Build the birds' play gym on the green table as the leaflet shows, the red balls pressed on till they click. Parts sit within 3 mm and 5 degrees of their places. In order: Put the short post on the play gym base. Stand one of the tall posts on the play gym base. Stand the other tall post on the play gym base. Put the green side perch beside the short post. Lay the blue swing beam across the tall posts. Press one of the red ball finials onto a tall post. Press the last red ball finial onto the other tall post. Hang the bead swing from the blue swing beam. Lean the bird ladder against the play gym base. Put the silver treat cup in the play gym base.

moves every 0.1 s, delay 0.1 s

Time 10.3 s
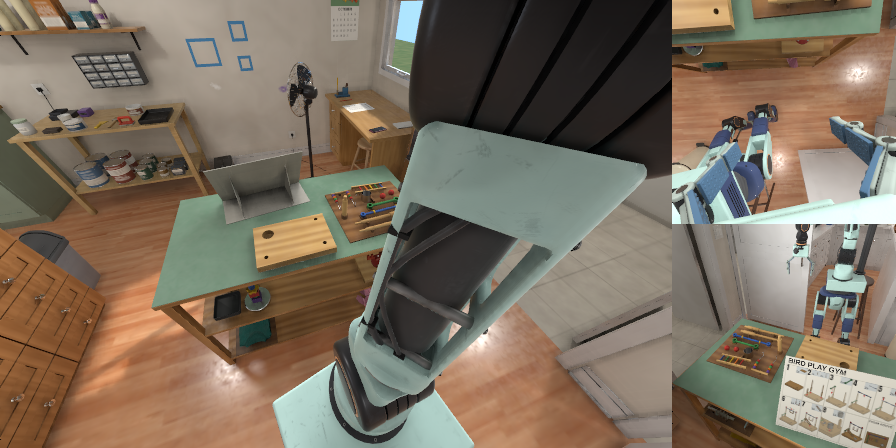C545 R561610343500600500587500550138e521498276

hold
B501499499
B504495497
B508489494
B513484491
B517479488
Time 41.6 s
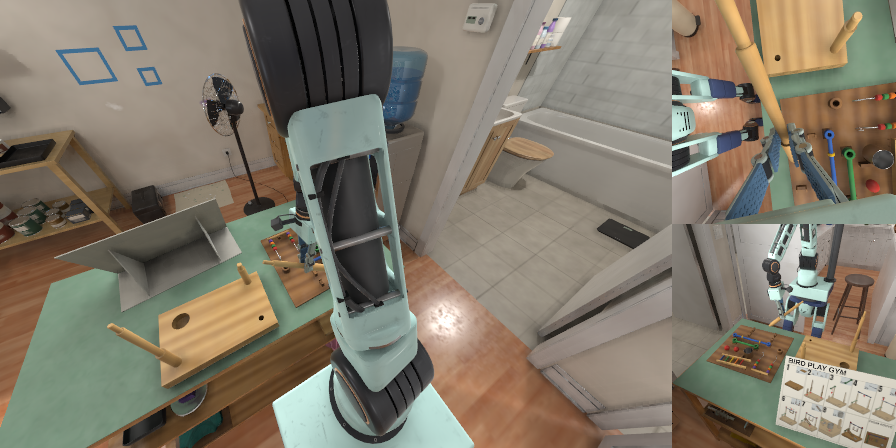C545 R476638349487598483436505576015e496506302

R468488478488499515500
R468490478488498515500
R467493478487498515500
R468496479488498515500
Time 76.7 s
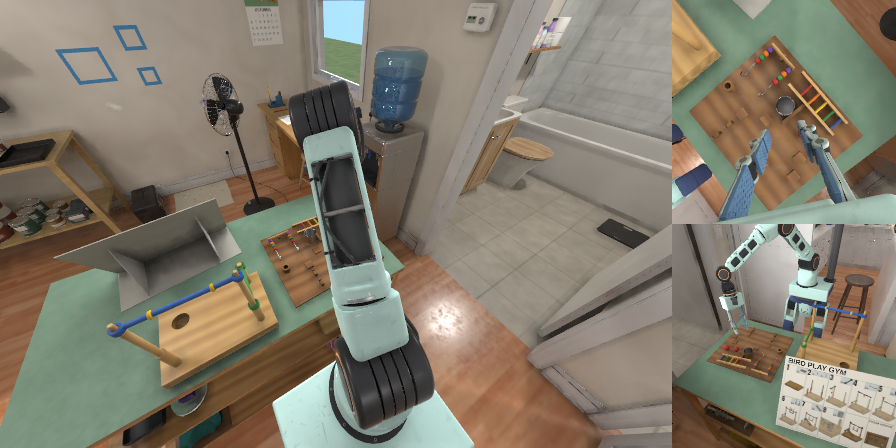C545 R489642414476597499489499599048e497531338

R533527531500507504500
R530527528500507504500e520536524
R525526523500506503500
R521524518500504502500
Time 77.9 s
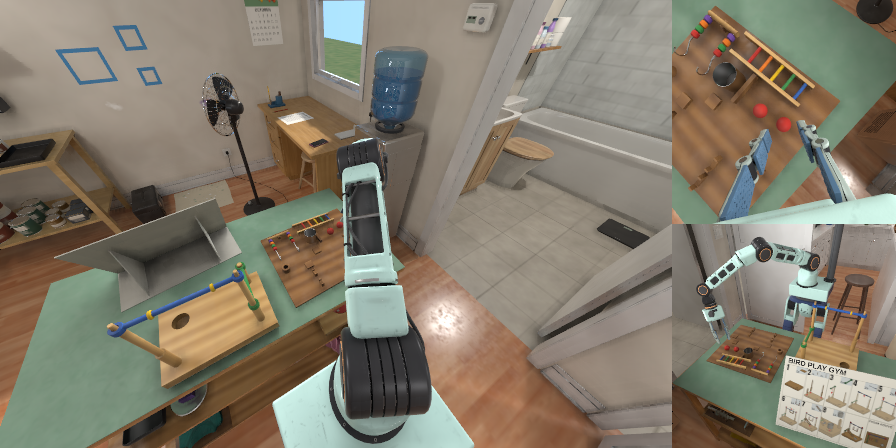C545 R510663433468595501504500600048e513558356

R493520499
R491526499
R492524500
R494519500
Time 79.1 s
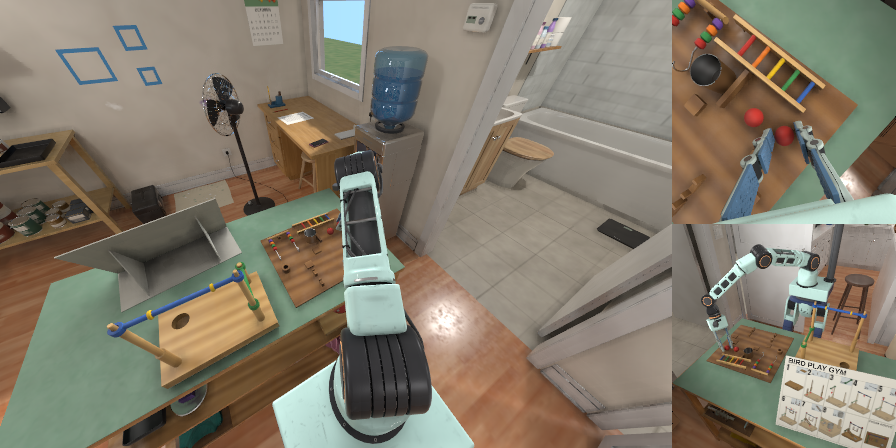C545 R505677433468595501504500600032e512566358

hold
hold
hold
hold
R498486498500498500500
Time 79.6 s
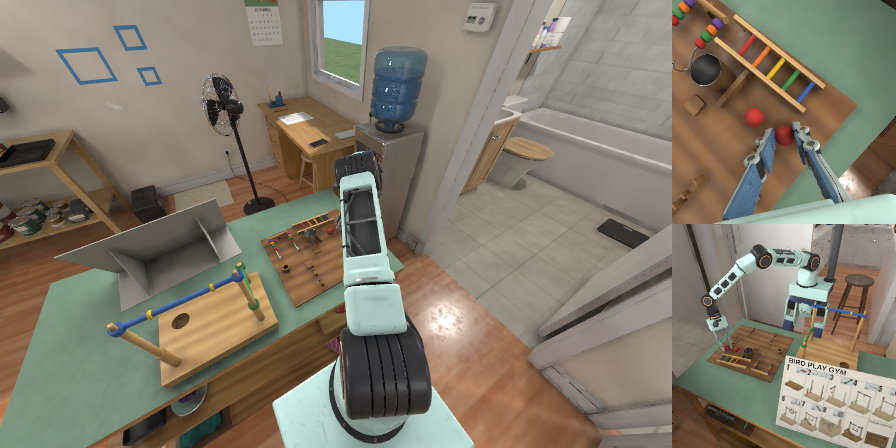C545 R505677433468595501504500600030e512566358

R496471495500495500500
R491461485500490500500
R485460474500485500500e487462485
R480461468500483500500
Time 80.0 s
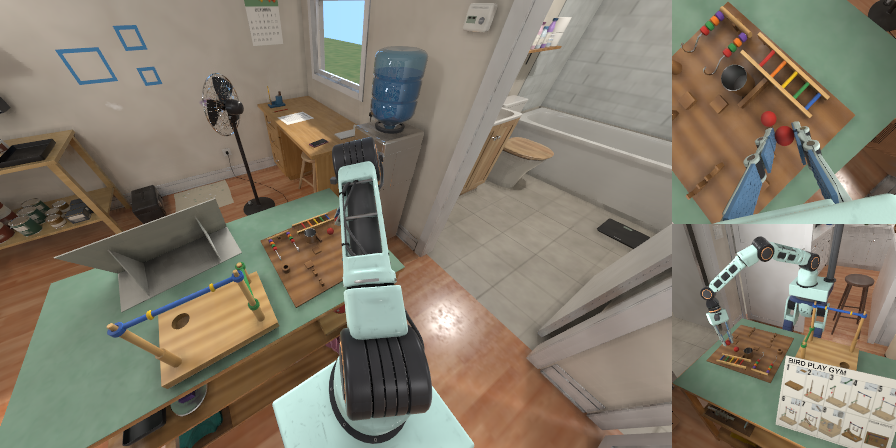C545 R503664428468595499493499600030e511557355

R478462464499482500500
R478465463498482500500
R477466462499482500500
R477467461499483500500
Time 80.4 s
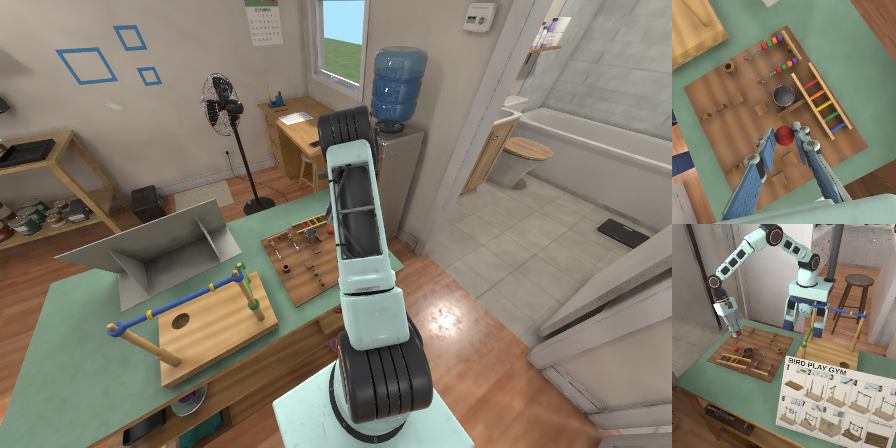C545 R494648413469595491468499595030e505540346

R476467460499483500500
R476469460498482500500e487473472
R476470460498482499500
R476470459499482499500
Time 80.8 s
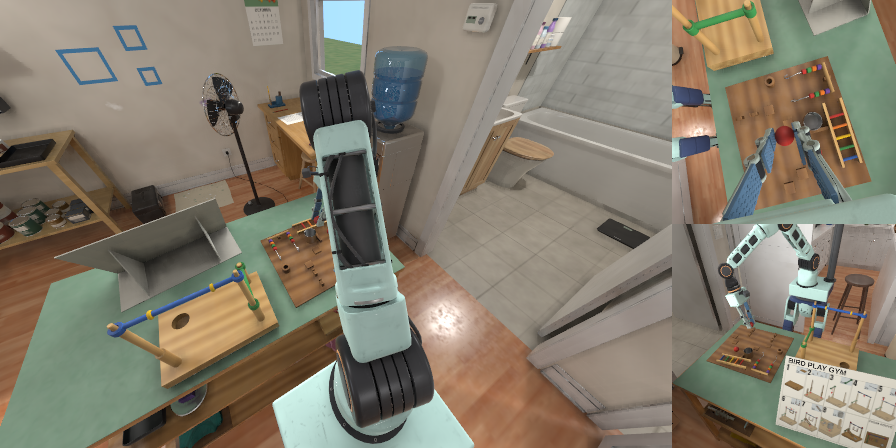C545 R483635396473595483445499584030e500526334

R476470459499483500500
R476472459499483500500
R475473459499483500500
R474473458499482500500
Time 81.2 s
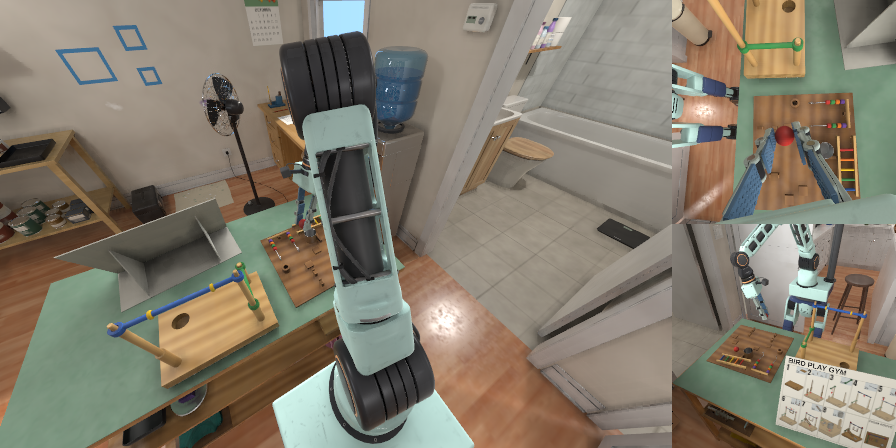C545 R473622379479595477426500567030e498515320

R475473458499482500500
R475474458499483500500
R475474458499483500500
R475476458499483500500
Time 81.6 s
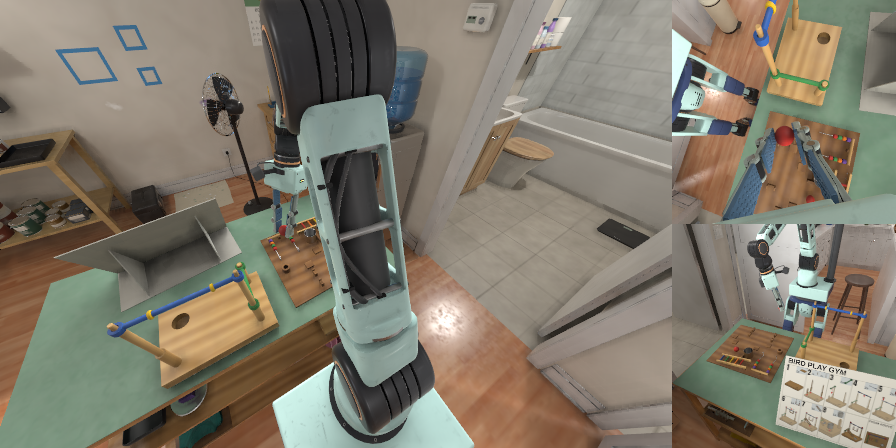C545 R462610360485595472411500546030e498507306

R475477457499483500500
R474478457499483500500
R475480457499484500500
R476484460499485500500
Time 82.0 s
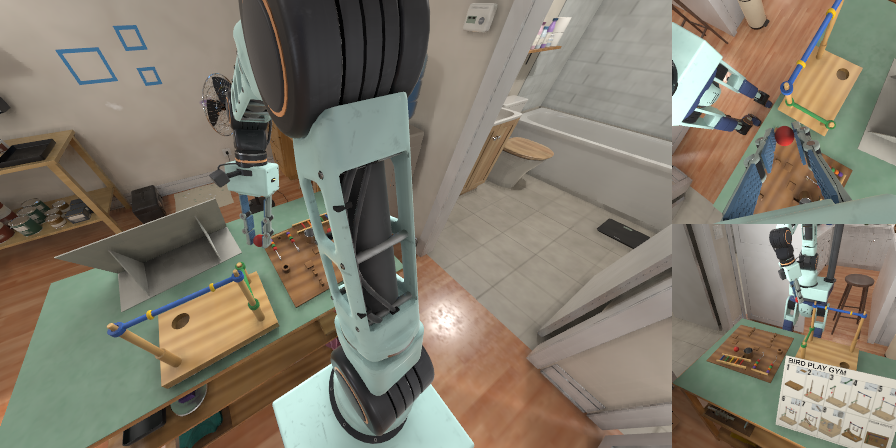C545 R451600342493595469402500521030e499503295

R479488464499486500500
R482495472499489500500
R487501479499492500500
R492505487499495500500
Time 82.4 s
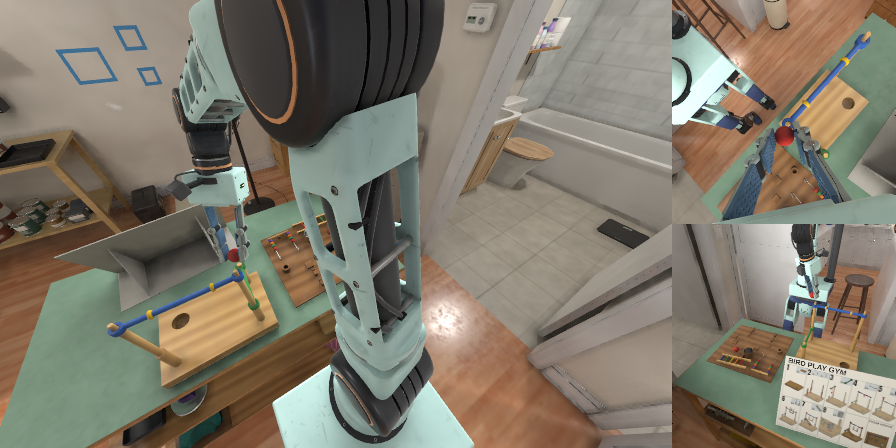C545 R442597328500595468400501503030e499501289

R496506494499497501500
R499504498
R500503500
hold
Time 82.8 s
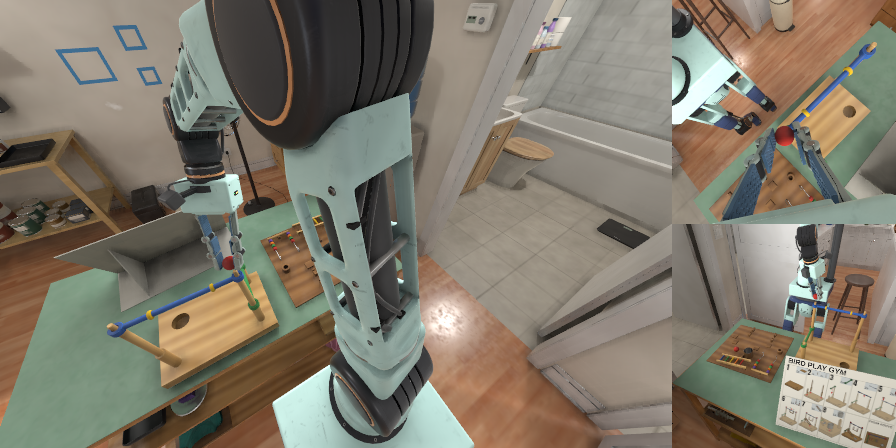C545 R441599325501594467400500498030e498502289

hold
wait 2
R500502500
R500504500
R501505500
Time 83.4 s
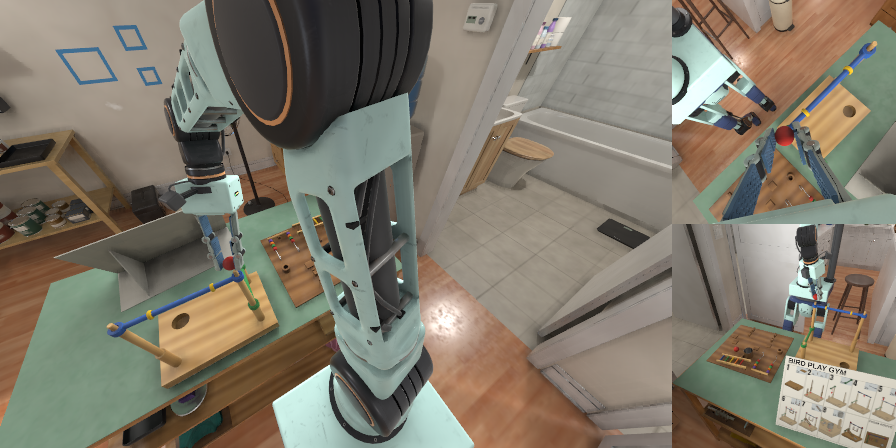C545 R441599325500594467400500499030e498502289

R501505500501500499500
R501505500
R500505500
R500505500
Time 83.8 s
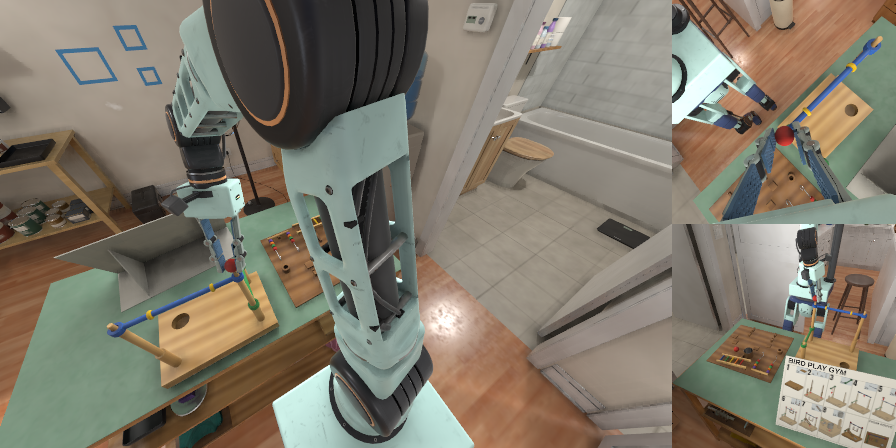C545 R441601325501595468400501499030e498502290

R500505500
R500505500
R500505500
R500505500
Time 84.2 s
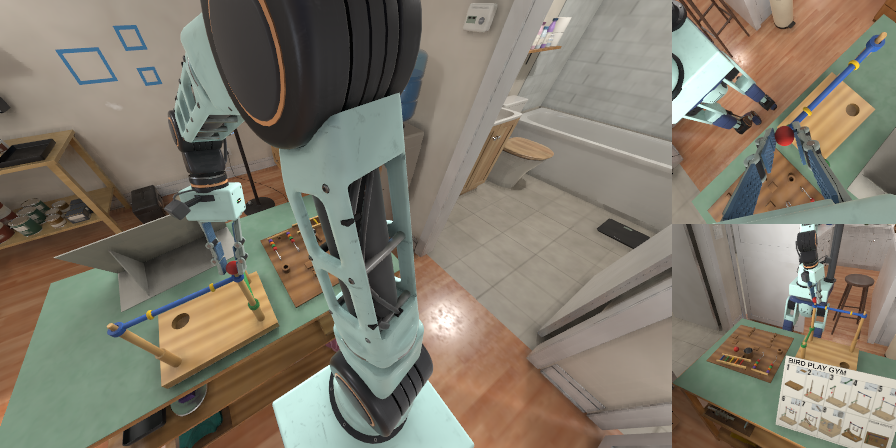C545 R441604325501595468400501499030e497502290

R500505500
R500504500
R500504500
R500505500
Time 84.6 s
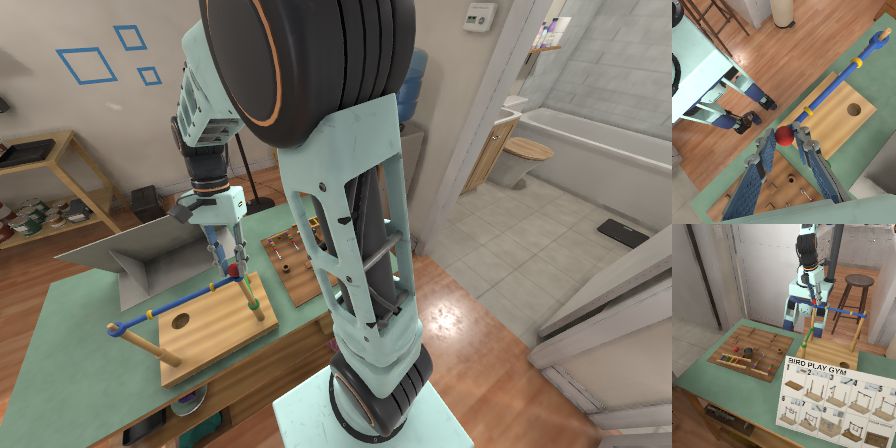C545 R441606325501595468400501499030e497502291

R500505500
R500505500
R500505500
hold
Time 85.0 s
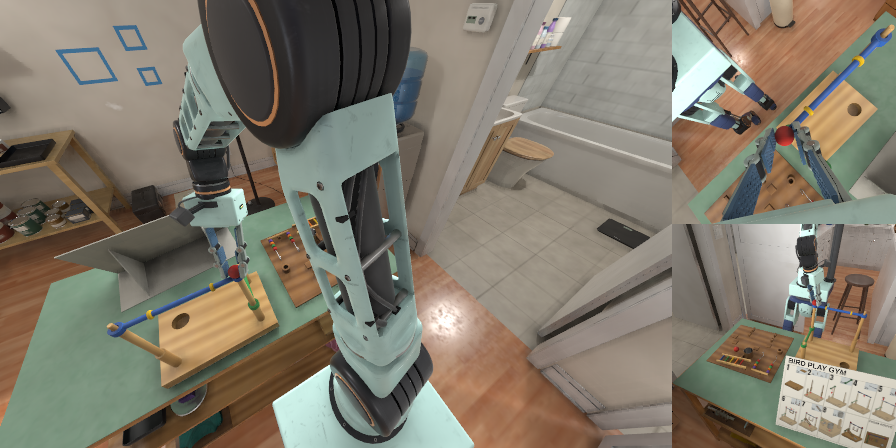C545 R441607325501595468400501499030e496503292

R500505500
hold
hold
R500503500
R500501500500500500522
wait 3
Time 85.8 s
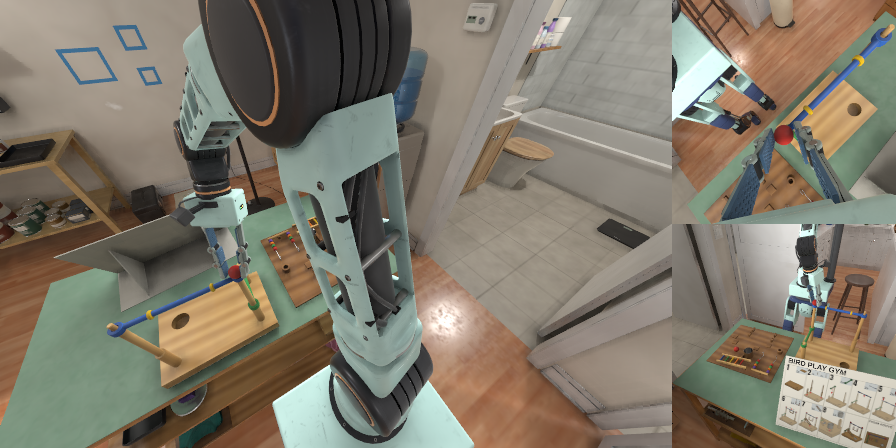C545 R441607325501595468400501499041e496503292

hold
hold
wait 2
R500487504
R500475510
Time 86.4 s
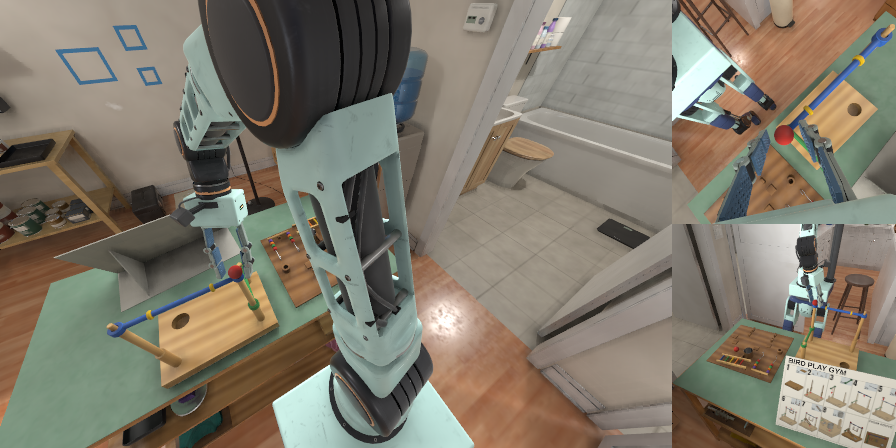C545 R441607325501595468400501498053e496503292

R504474517500505500500
R509482525501510499500
R516495534501514499500
R522506541501517498500e497503512
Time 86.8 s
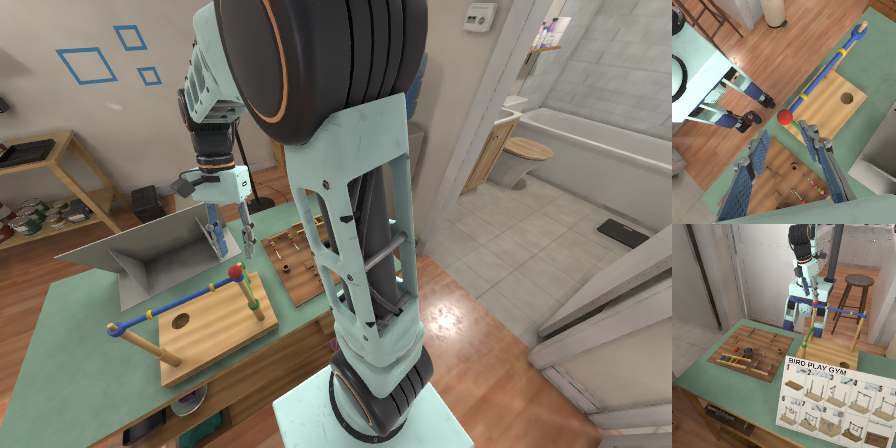C545 R443597334498595469400501509053e498502291

R525513544501518498500e496505515
R525518543502518499500
R526521542502518499500
R526522541502518498500
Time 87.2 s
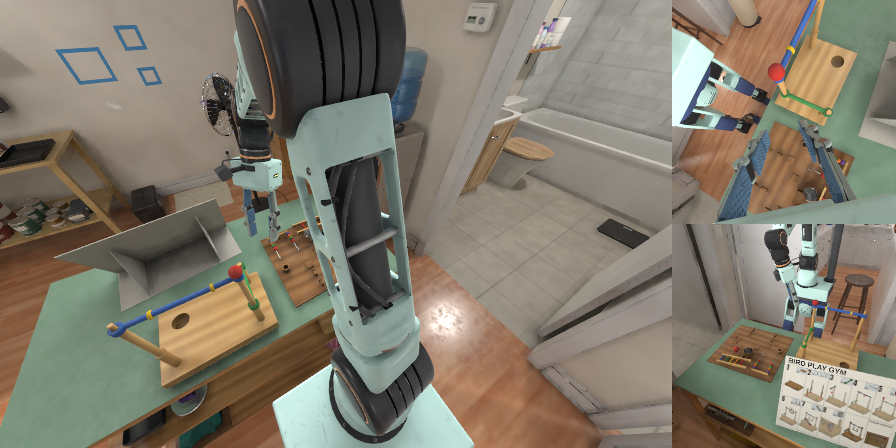C545 R454604353492596472406503535053e497504298

R525524542502519498500
R524525540502519499495
R525526539502518498500
R524526539502518498500
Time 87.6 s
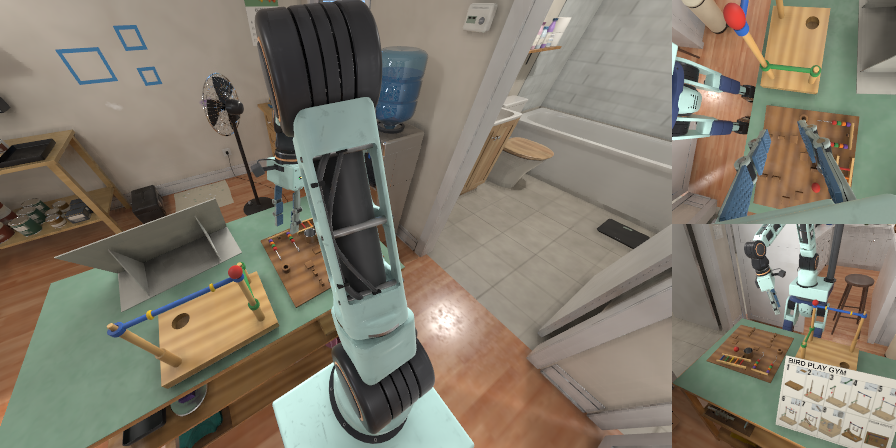C545 R466614371487596476420504560048e496509309

R523527539503518499500
R525528539503519499500
R525529539503519498500e498518525
R523529537502519498500e497520525
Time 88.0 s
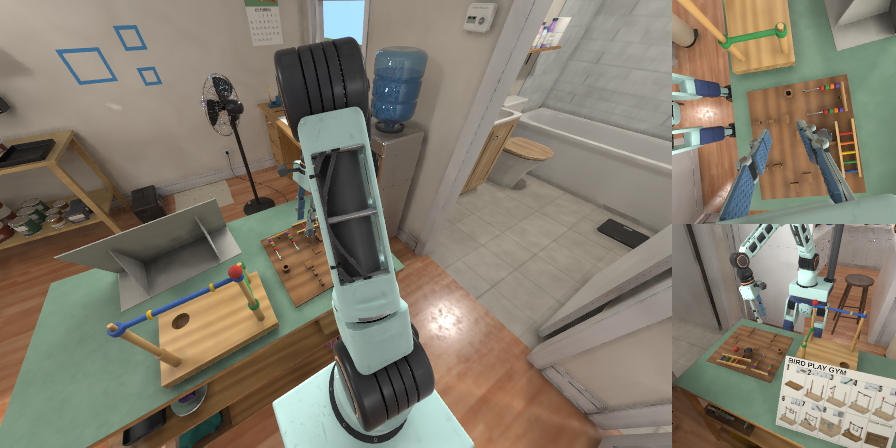C545 R476626388483597483440504580048e496516321

R522530536502518498500
R524532538503519499500
R522532536503519499500
R522533535502519498500
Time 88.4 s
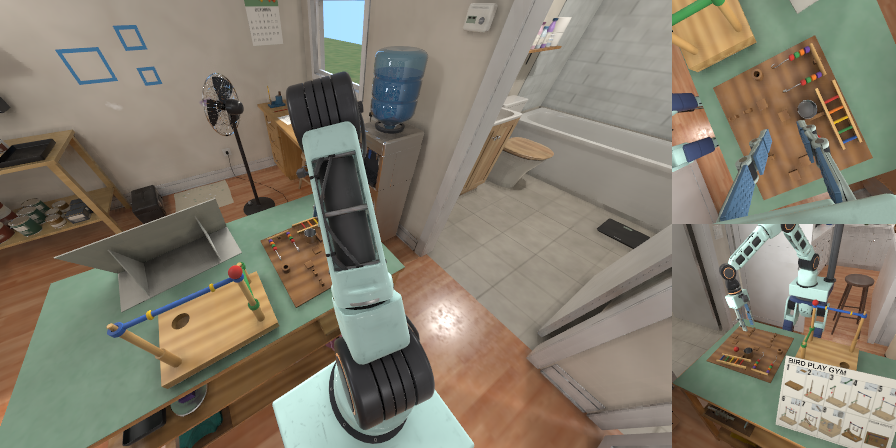C545 R487640404482598490465503594048e496526333

R520534534502518498500
R518534531502517499500
R514530526503515499500
R510527520502512499500
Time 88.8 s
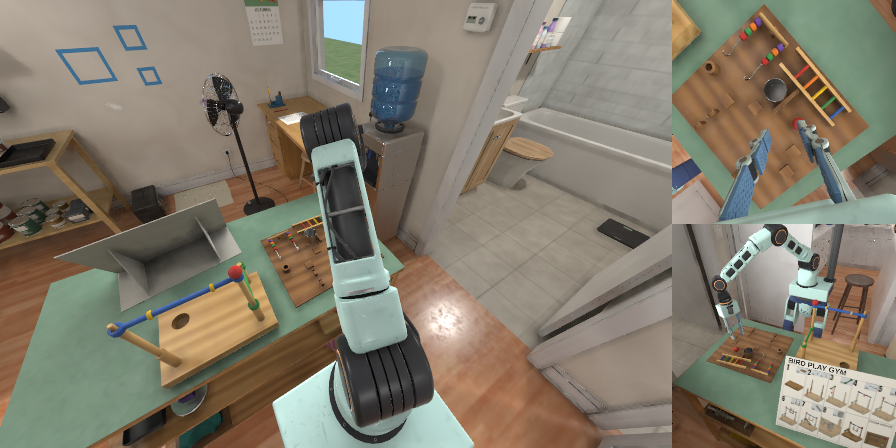C545 R495654418482598496490502600048e498539344

R505521513502509499500
R503516507502507499500e496510505
R500509503e495505502
R500505501501502500500
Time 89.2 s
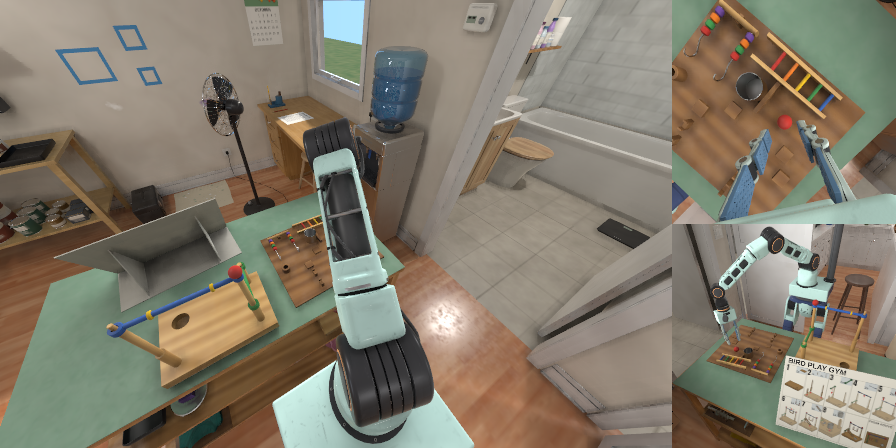C545 R498662423483599500503500600048e498546349

hold
R500500500500500500500
hold
hold
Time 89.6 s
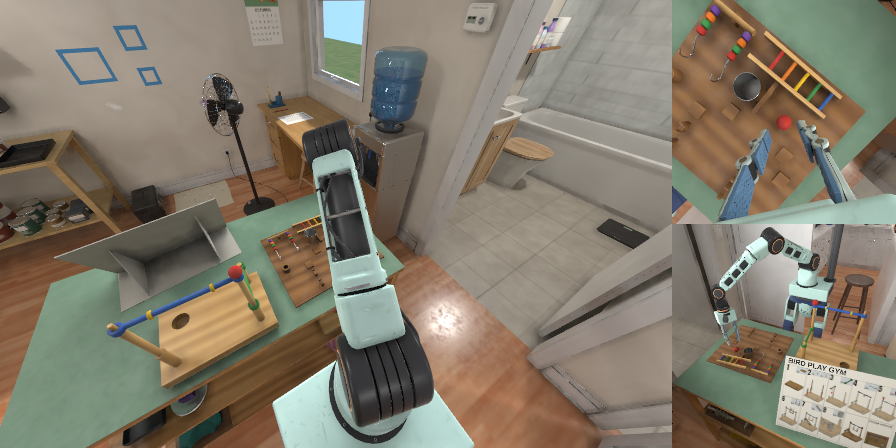C545 R497663423483599501504500600048e498547349

R498510500
R495521500
R494526500
R496524500
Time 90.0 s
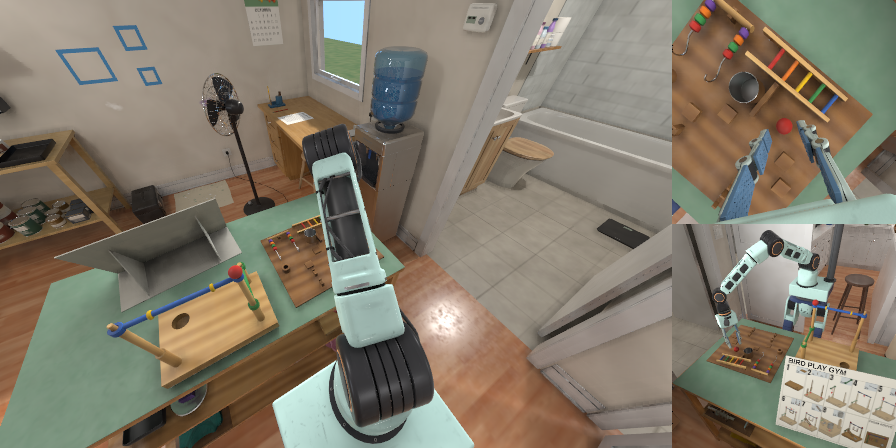C545 R496669423483599500503500600048e498550350

R497518500
R497513500
R499507500
R500503500
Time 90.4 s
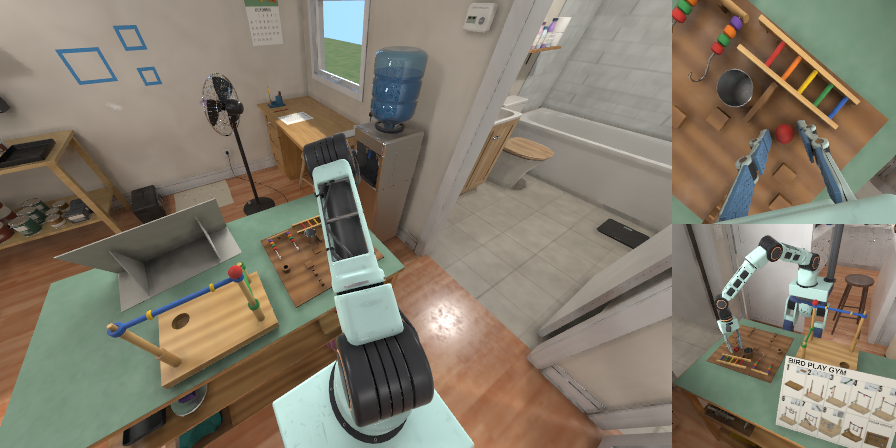C545 R495676423483599500503500600048e497555352

hold
R500500500500500500471
hold
hold
hold
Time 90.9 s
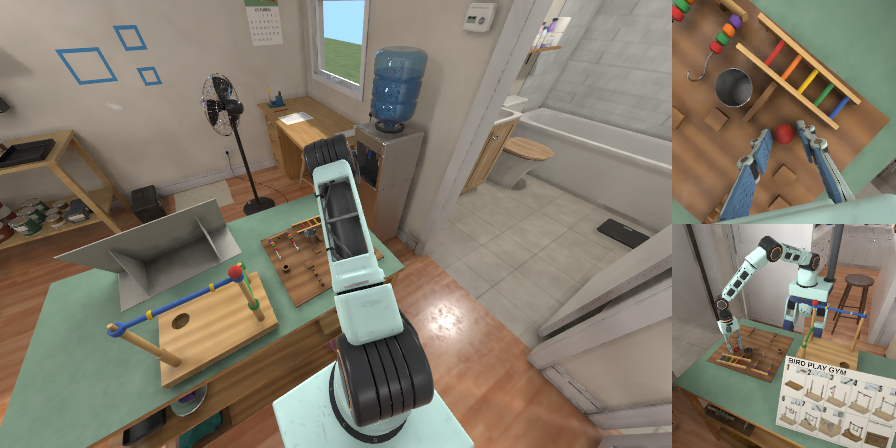C545 R495677423483599501504500600040e497555352

hold
hold
hold
hold
R498487498
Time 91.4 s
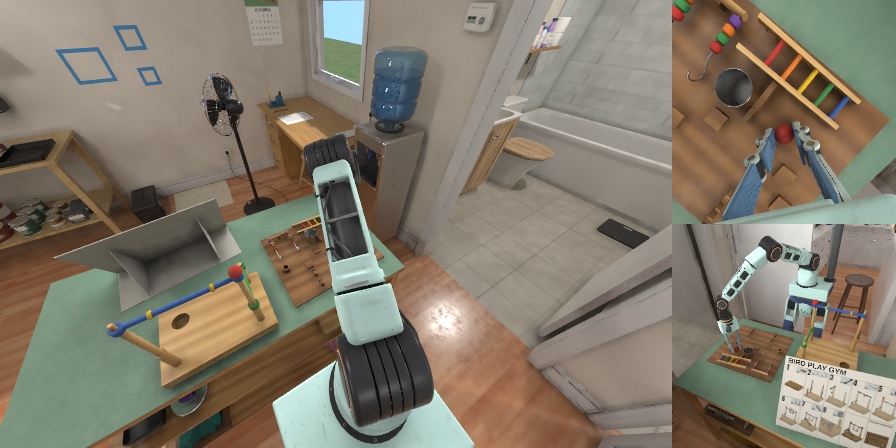C545 R495677423483599501504500600030e497555352

R496473495500499500500
R488465486500497500500e490471483
R480465476499496500500
R474466469499495500500
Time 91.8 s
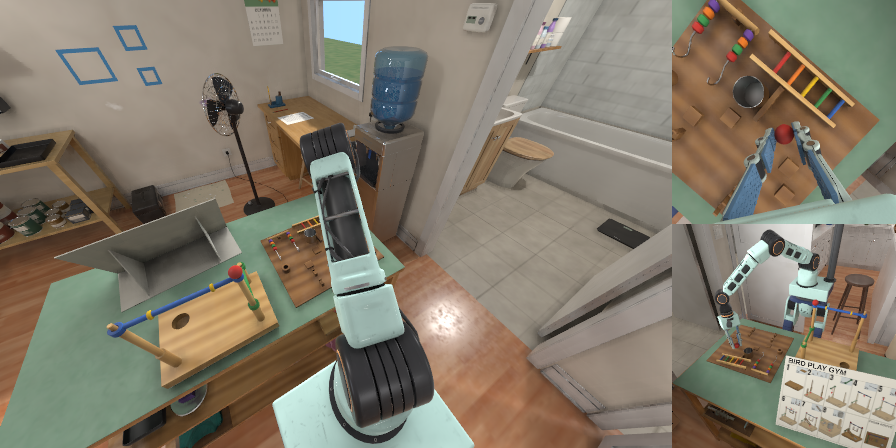C545 R492667420483599501502499600030e495547348

R473468465499495500500
R471469463499495500500
R470470462499494500500
R470473463499494500500e488473468
